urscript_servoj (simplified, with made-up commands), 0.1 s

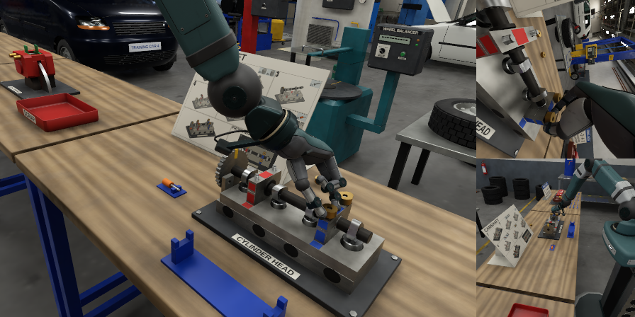R joints 56 53 96 -19 -52, 424 -562 977, -17 -58 -79, 96 -29 0, 10, tips 15 29 125, 15 65 126, 6 43 74. Torso joints 776. Base. Camera -39 -678 1279, 76 47 -45, 56 -83 7
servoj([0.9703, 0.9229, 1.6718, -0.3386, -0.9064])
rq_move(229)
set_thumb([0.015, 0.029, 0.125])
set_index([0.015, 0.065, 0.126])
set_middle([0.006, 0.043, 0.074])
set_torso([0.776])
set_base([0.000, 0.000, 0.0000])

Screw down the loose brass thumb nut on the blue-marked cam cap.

rq_move(255)
set_thumb([0.018, 0.059, 0.112])
set_index([0.020, 0.035, 0.113])
set_middle([0.006, 0.043, 0.071])
set_base([0.000, 0.000, -0.0001])
